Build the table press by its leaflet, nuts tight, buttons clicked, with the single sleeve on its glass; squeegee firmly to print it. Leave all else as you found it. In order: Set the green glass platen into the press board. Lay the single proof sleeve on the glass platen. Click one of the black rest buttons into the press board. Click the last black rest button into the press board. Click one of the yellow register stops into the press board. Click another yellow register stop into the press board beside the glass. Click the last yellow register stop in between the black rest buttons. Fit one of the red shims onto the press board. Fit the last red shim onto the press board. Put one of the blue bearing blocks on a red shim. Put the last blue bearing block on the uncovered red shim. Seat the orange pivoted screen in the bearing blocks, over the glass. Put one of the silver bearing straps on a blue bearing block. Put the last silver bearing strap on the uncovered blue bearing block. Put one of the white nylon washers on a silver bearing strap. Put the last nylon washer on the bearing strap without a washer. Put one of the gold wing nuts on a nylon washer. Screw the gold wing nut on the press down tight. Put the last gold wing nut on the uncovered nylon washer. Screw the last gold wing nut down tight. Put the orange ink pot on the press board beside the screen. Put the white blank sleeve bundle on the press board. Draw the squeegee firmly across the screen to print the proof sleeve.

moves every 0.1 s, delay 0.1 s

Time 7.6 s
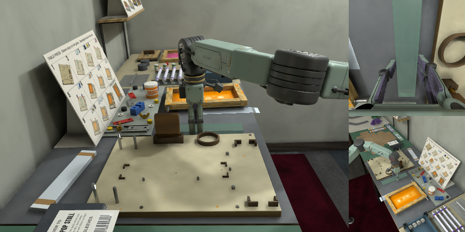C525 R510608463500600500491500400050e553546384

R500497499
R498484496
R496467492
R494453487
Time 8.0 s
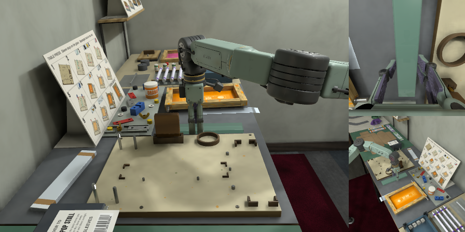C525 R510607463500600500491500400049e554545384

R494448483
R493449482
R493454483
R492468480
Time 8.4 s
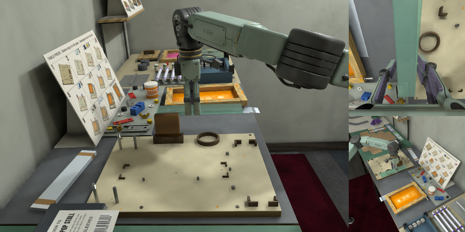C525 R507585456500600500491500400049e558536382

R489481474
R484491463500499500500
R481495455
R480497450
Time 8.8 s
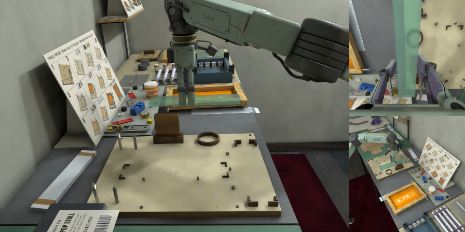C525 R502576445500600500491500400049e561533378

R482500455
R485506462
R487513469499499500500
R487523469
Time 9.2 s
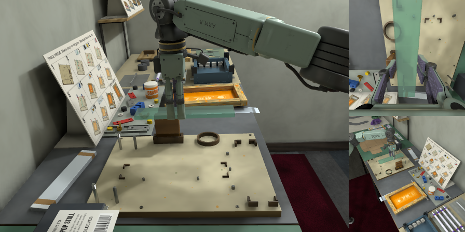C525 R495576425500600500491500400049e565536371

R486533467
R487537466
R488534468
R491525476500499500500
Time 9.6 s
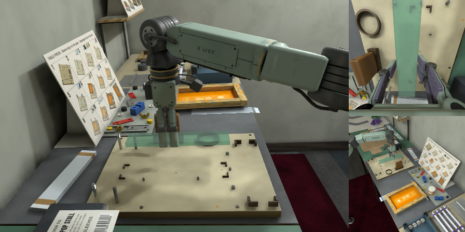C525 R490590411500600500492500400049e566543365

R494515485
R497510493
R499508498
R500505501
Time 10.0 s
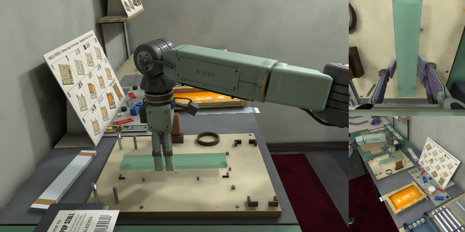C525 R487598403500600500493500400049e567548362

R500502500
R500500500
hold
R501499500
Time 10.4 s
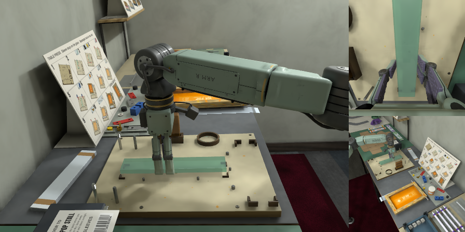C525 R487600403500600500493500400049e567549362

hold
hold
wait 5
R501500500500500498500
R502502500500500497500
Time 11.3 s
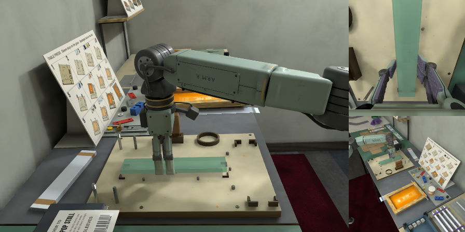C525 R487600403500600500493500400049e567549362

R501504500
R500504500
R499502500
R498501500
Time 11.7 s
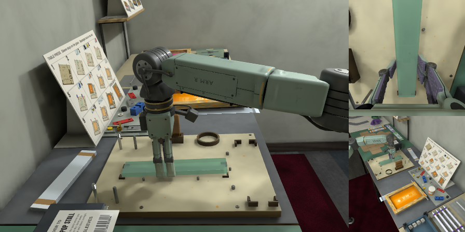C525 R487602403502600500493500400049e566550363

R498500500500500501500
R499501500
R501501500500500502500e503497497
R501501500
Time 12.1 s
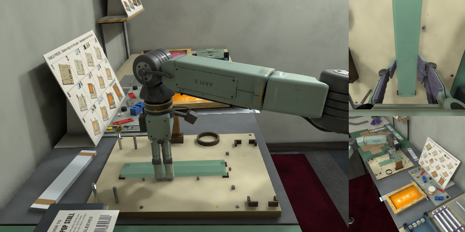C525 R487603403501600500493500400049e566550363

hold
hold
R500501500500500500510
hold
hold
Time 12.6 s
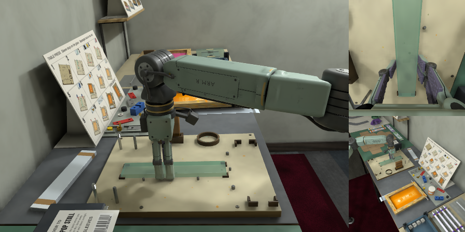C525 R487604403500600500493500400050e567549362

hold
R501492501
R501477502500499500500
R505464509500495500500
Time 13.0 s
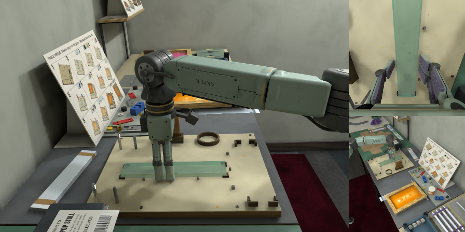C525 R487603403500600500493500400060e567549362

R513461521500488500500
R518462530500482500460
R520463533500480500460
R521467536500478500460
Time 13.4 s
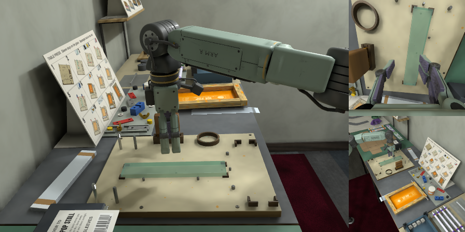C525 R491587411500600500509500400059e567540365

R523475540500476499460
R523485539500477499460
R521492535501479500463
R520498533501480500500
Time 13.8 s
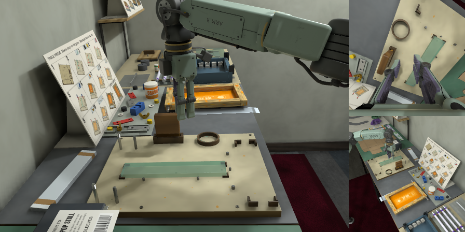C525 R500576428500600499541499409028e567532370

R522503536501478499500e493500510
R523508540500476499500e490503512
R525513543500474500500e488506514
R526515544500474500500e486509516
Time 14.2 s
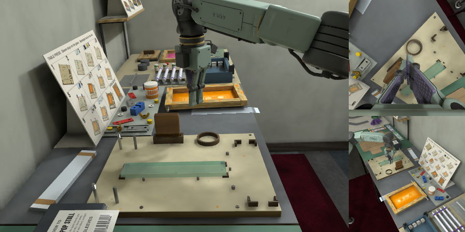C525 R508576441500600500565500424000e565530374

R526516544501473500500
R526516544501473500500e487505521
R526515544501473500500e485508524
R526516544501474500500e486505527
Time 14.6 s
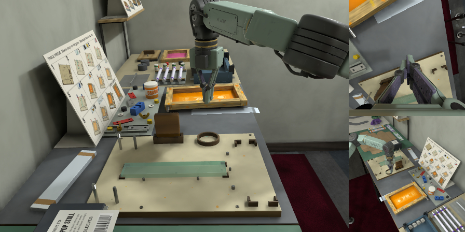C525 R520584463500600499591500459000e559532382

R526516543500476499500e486507529
R526516543500480499500e484513532
R524515542501488500500e487511531
R521512535501494500500
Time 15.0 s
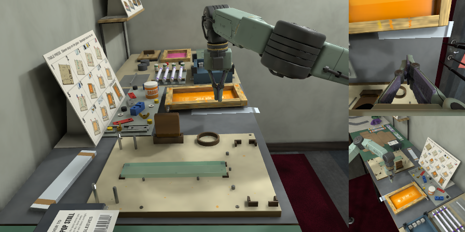C525 R529590479500600499599500489000e552536395

R515508524
R508506513
R503508505
R500507500
